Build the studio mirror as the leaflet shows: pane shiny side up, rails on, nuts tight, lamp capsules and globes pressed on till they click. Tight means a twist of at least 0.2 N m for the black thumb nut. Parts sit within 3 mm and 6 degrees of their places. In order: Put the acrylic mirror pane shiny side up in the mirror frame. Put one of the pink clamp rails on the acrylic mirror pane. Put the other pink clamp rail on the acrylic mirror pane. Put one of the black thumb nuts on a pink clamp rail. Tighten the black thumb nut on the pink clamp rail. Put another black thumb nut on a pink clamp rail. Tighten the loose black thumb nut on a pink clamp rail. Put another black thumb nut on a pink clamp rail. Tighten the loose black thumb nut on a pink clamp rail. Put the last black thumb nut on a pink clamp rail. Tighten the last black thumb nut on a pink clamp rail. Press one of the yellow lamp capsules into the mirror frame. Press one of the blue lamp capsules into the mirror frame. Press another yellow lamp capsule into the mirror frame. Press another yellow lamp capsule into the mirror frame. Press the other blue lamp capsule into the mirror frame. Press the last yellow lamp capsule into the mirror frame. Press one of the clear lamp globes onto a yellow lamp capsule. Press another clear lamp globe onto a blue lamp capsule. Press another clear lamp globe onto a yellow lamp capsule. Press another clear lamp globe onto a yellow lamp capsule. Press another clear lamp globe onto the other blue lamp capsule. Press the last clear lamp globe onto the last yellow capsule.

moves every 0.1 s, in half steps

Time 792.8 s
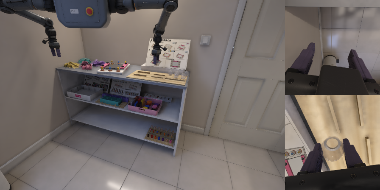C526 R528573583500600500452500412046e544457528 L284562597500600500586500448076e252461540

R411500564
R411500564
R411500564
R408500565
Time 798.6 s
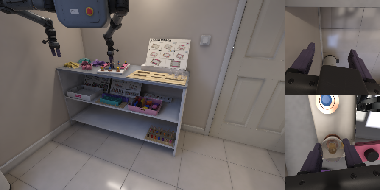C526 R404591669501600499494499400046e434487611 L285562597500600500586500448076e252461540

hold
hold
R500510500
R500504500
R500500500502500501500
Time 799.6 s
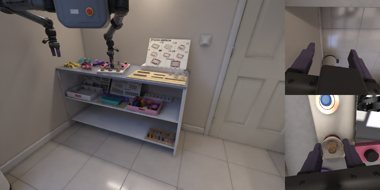C526 R404591669500600500494500400046e436486612 L284562597500600500586500448076e252462540

R499496502500500500509
hold
hold
hold
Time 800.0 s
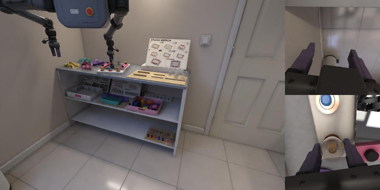C526 R404591669500600500494500400050e436486612 L284562597500600500586500448076e252462540

hold
hold
hold
R501480498
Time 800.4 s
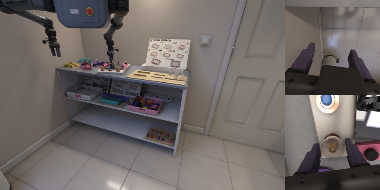C526 R404590669500600500494500400055e436486612 L284562597500600500586500448076e252462540

R501458498
R508438499
R515430489500502500500
R537442475500506500500
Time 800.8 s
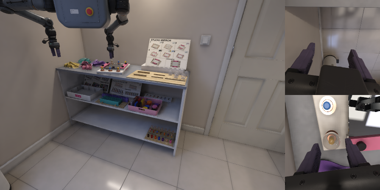C526 R407576668500600501493501400055e449477617 L284562597500600500586500448076e252462540

R558464463499508502500
R576486448499510502500
R585496442498512499500
R588502437498514499500
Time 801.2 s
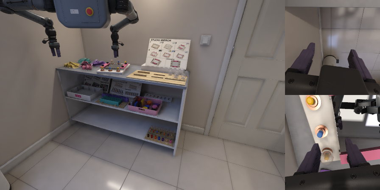C526 R424573656500600501485501401055e474473617 L284562597500600500586500448076e252462540

R590502438499514502500e608494471
R591502437499514502500
R590500438498512499500
R591502437498512499500
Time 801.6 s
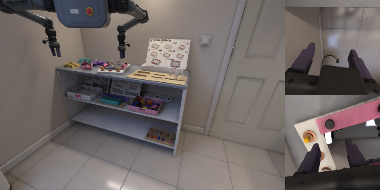C526 R444573643500600500475500403055e498472610 L284562597500600500586500448076e252461540

R590500438500514500500
R591500440499514502500
R590502438499512502500e580488434
R591502437498512499500
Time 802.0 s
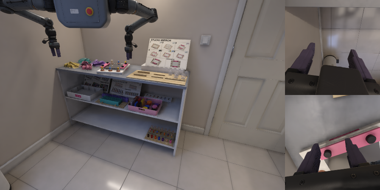C526 R464573629500600500465500406055e517471596 L284562597500600500586500448076e252461540

R591500437498514499500
R590500438500514500500
R591500440500514500500
R590500438500512500500
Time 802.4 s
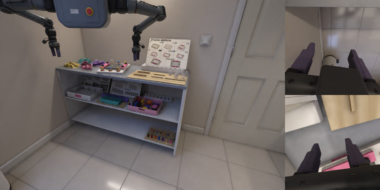C526 R484573616500600500455500411055e533469577 L284562597500600500586500448076e252461540

R590502438500512500500
R590502438498514499500
R591500440498514499500
R591500440500514500500
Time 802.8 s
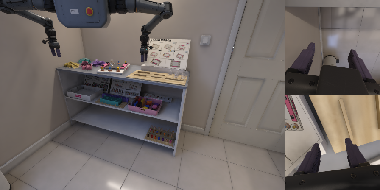C526 R505573603500600500446500416055e542465556 L284562597500600500586500448076e252461540

R591500437500514500500
R590500438500512500500
R590500438500512500500
R591500440500514500500e498482416
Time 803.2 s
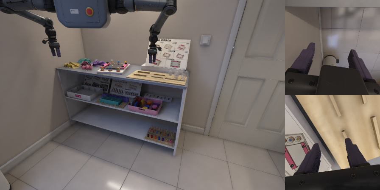C526 R522573591500600500439500420055e545460535 L284562597500600500586500448076e252461540

R590500438500514500500e495486421
R590500438500514500500e493486429
R590500438500514500500e491486440
R590500441500512500500e491488447
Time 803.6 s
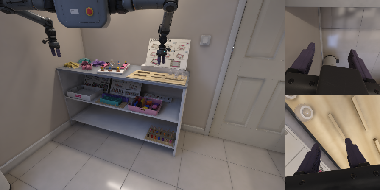C526 R543573577500600500431500428055e543457519 L284562597500600500586500448076e252462540

R590500438500512500500
R590500438500514500500
R586500441500514500500
R578502448500512500500
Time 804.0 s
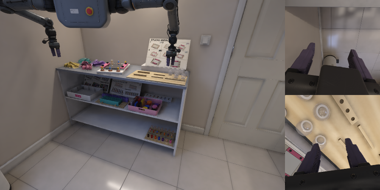C526 R565573562499600500424500436055e541455512 L284562597500600500586500448076e252461540

R568508455498510499500
R555522463500508497500
R542534471501506498500e504516512
R524534483
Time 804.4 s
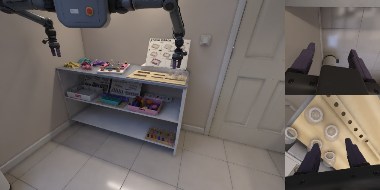C526 R576578555500600500420500440055e542456513 L284562597500600500586500448076e252461540

R511526495500502500500
R503516500
hold
hold
hold
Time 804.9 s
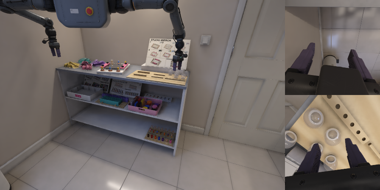C526 R576581555500600500420500440055e542458515 L284562597500600500586500448076e252461540

R501518498
R500538497
R500550500
R500554500e510510556
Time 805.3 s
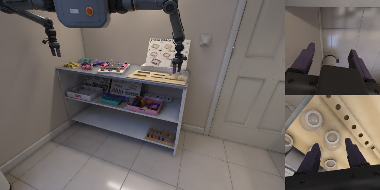C526 R576587554500600500420500440055e543460521 L284562597500600500586500448076e252461540

R500544500e506506553
R498530499
R500514500
hold
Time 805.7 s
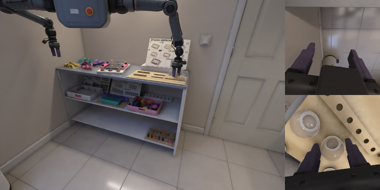C526 R576596555500600500420500440055e544461529 L284562597500600500586500448076e252461540

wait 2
R500500500500500500460
R500500500500500500460
R500500500500500500460
hold
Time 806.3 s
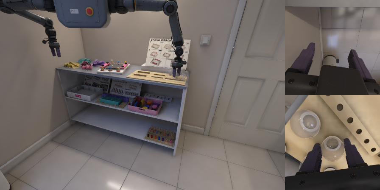C526 R576596554500600500420500440047e544461529 L284562597500600500586500448076e252461540

R500500500500500500490
R500500500500500500490
R500500500500500500490
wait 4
R498478499
R498454499e498472464 Le501500498
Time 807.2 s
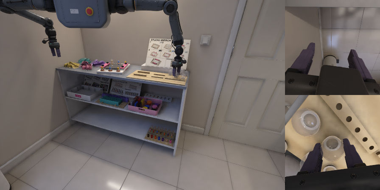C526 R576592555500600500420500440046e544460527 L284562598500600500586500448076e252461540

R501432498
R496420502
R479424512
R458440522
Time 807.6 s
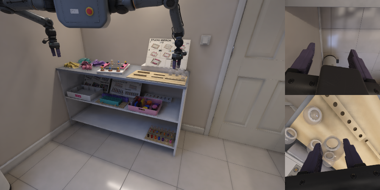C526 R573576556500600500420500440046e542452516 L285562597500600500586500448076e252461540

R434466532
R418488537
R407498545e500506500
R402500549e503512510
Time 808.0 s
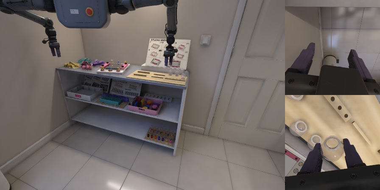C526 R555573564500600500420500440046e541450513 L284562597500600500586500448076e252462540

R401500550e507514522
R400500552e509514529
R402500553e510520541
R402502553e511524554
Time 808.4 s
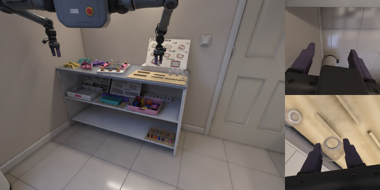C526 R536573574500600500420500440046e543454519 L284562597500600500586500448076e252461540

R403502554e509526560
R405500558
R407500559
R407500559
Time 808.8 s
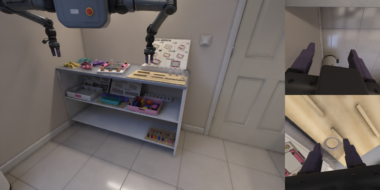C526 R512573588500600500420500440046e545460535 L284562597500600500586500448076e252462540

R407498562
R409500563
R411500564
R411500567e466526611
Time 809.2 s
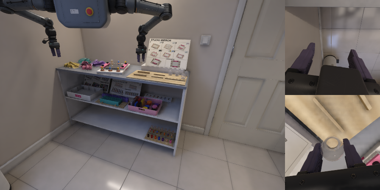C526 R494573600500600500420500440046e541468556 L284562597500600500586500448076e252462540

R414500569e458518612
R415500572e449518608
R416500571e441520601
R417498573e436516594
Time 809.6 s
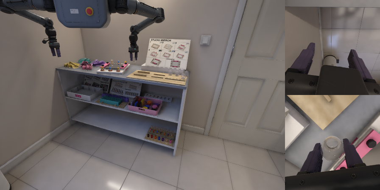C526 R475573615500600500420499440046e530472580 L284562597500600500586500448076e252461540

R420498576e432514587
R420500576e425512582
R422500577
R422500580
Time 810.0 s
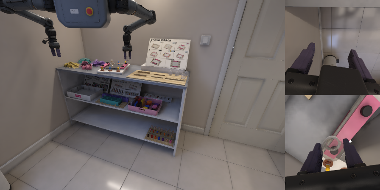C526 R455573634499600500420499440046e514474598 L284562597500600500586500448076e252461540

R424500581
R424498581
R428498581
R433500578501500498500
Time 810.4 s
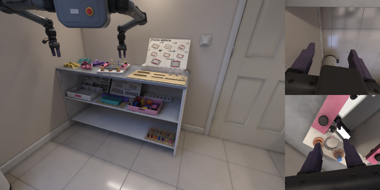C526 R438573652500600499420499440046e495476610 L284562597500600500586500448076e252461540

R441502566
R452504554
R461512546
R464522541
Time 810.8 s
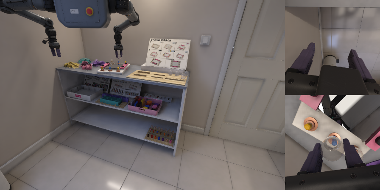C526 R429574663500600499420500440046e477478616 L285562597500600500586500448076e252461540

R477526526
R491524513
R499514504
hold
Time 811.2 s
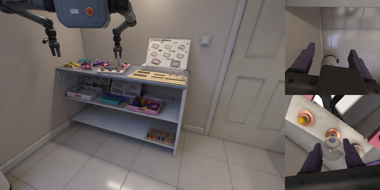C526 R426579666500600500420500440046e470480617 L284562597500600500586500448076e252461540

hold
hold
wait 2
R498520499
R498540499
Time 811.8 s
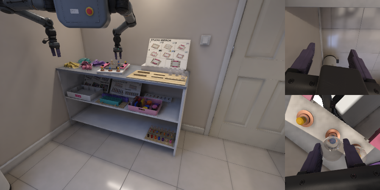C526 R426580667500600500420500440046e469481616 L285562598500600500586500448076e252461540

R498542499
R499532502502496501500
R499520502502484501500e492502501
R500512500500470500500
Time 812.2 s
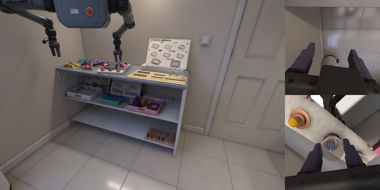C526 R425588666500600500425500434046e466484616 L284562597500600500586500448076e252461540

R500504503500462500500
R500506500500462500500
R501506498500462500500
R501502498500464500500
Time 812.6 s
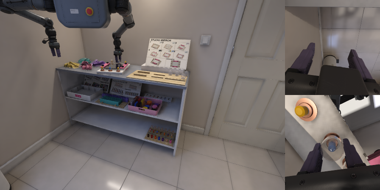C526 R425589666500600500448500415046e465483616 L284562597500600500586500448076e252461540

R500500500500478500500
hold
hold
R500506500
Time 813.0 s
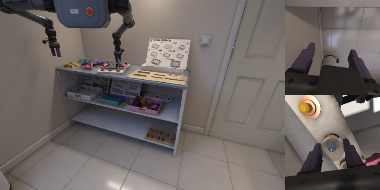C526 R425589666500600500453500412046e465483616 L284562597500600500586500448076e252461540

R500512500
R500514500
R498518499
R500520497
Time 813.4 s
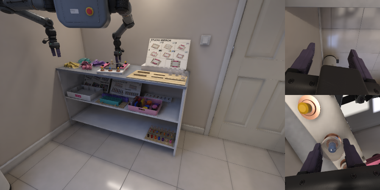C526 R425590666500600499453499412046e464483616 L285562598500600500586500448076e252461540

R500522500
hold
R500522500
hold
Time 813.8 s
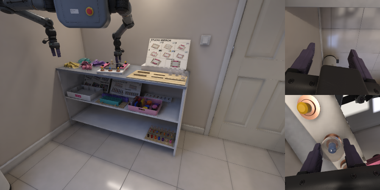C526 R425591666500600499453499412047e463484616 L285562597500600500586500448076e252461540

hold
R501510498
R501504498
R500500500
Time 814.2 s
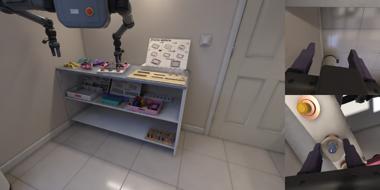C526 R425591666500600500453499412046e464484616 L284562597500600500586500448076e252461540

R500496500
hold
hold
R500496500501500498510
R500496500501500498508
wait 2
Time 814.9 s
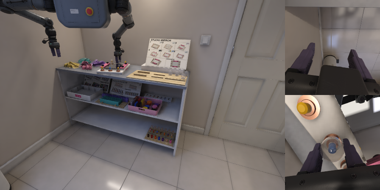C526 R425591666500600500453500412047e464484616 L284562597500600500586500448076e252461540

hold
hold
hold
hold
R500480500
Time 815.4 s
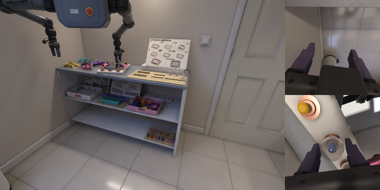C526 R425590666500600500453500412054e464484616 L284562597500600500586500448076e252461540

R501458498
R507436497e537456506
R515430489500498500500e547450506
R534442475
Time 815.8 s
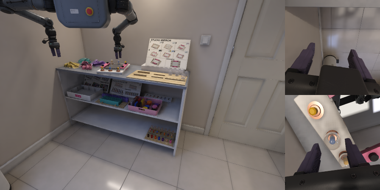C526 R428576665500600501454501411054e472475617 L284562598500600500586500448076e252461540

R554464462499496502500
R570484449497494500500
R582496443498494499500
R585500438500494500500
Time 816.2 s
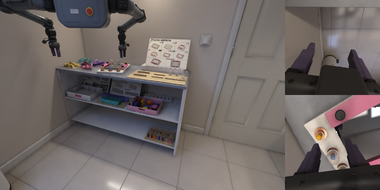C526 R444573653500600500457500410054e492471613 L284562597500600500586500448076e252461540

R588502437500492500500
R589502436500492500500e586484451
R586500436497494500500
R586500436497494500500
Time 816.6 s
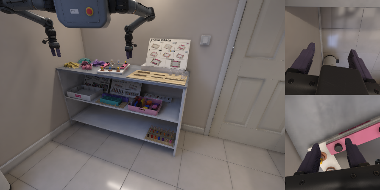C526 R463573639500600500462500407054e512468602 L284562597500600500586500448076e252461540

R589500436500494500500
R589500436500494500500
R588502437500494500500
R587502439500492500500
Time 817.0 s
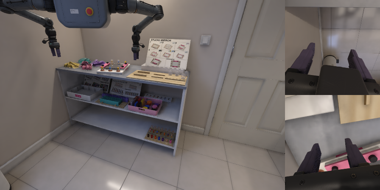C526 R483573625500600501467501406054e528467585 L284562597500600500586500448076e252461540

R586500436497492500500
R586500436498494499500
R589500436500494500500
R589502436500494500500
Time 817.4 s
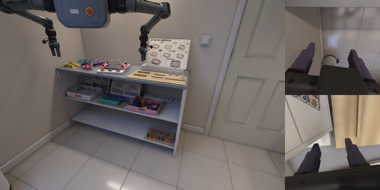C526 R503573612500600500472500404054e539465564 L284562597500600500586500448076e252461540

R586500436500494500500
R589500436500494500500
R592500435500494500500
R591500437498494499500
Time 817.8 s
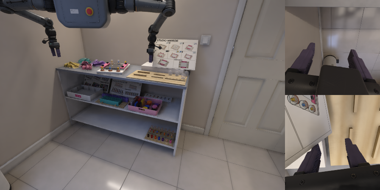C526 R522573598500600500477500403054e544462543 L284562597500600500586500448076e252461540

R588500437498494499500
R588500437500494500500e496494419
R589500436500494500500e494496422
R589500436500494500500e491496433
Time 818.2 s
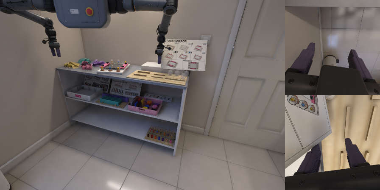C526 R542573584499600500482500402054e544461525 L284562597500600500586500448076e252462540

R588500437501494498500
R588502437500494497500
R588502437498494499500
R588500437500494500500
